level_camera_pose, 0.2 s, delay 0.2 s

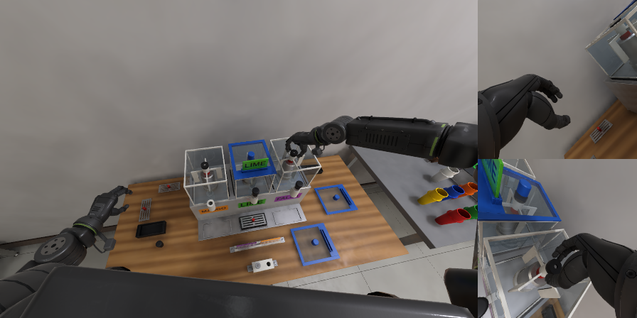R 223 498 425, 1 100 0, -66 1 75, 33, tips 12 17 104, 20 62 106, 5 63 106, -8 33 51, -18 33 45. L -390 533 238, 4 83 56, -7 56 -82, 34, tips 13 -16 105, 20 -62 105, 5 -63 105, -8 -34 55, -18 -33 50. Base. Head 5 52. Camera 848, 0 79 62, 100 0 0
R556624356501600500434501575033t500500500i500500500m500500500r500500500l500500500 L402633310504583556493556418034t500500500i500500500m500500500r500500500l500500500 B500500500 E500500

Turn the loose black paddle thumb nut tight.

R556625356500600500400500501023t500505500i500496500m500494499r500500505l500500505 L403633309504583556493556418035r500500499
